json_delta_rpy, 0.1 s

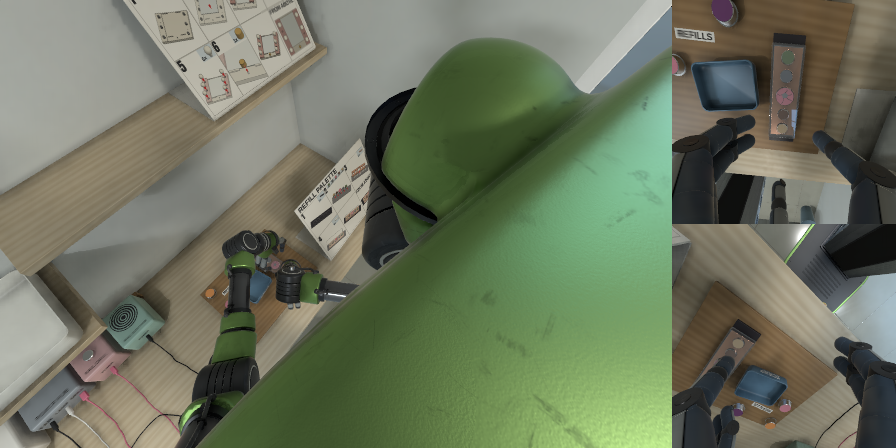R 323 -146 146, 2 12 -99, -72 69 7, 109, tips 0 -64 146, 12 62 147, -12 62 147. L 451 -187 143, 0 2 -100, 2 -100 -2, 62, tips 0 40 145, 12 -39 146, -12 -39 146. Base. Camera 70 -53 1032, 28 -38 -88, -80 -60 0

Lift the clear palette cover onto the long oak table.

{"right": {"position": {"x": 0.1, "y": 0.2, "z": -9.0}}, "left": {"position": {"x": -0.1, "y": 0.3, "z": -9.2}, "grip": 0.50}}
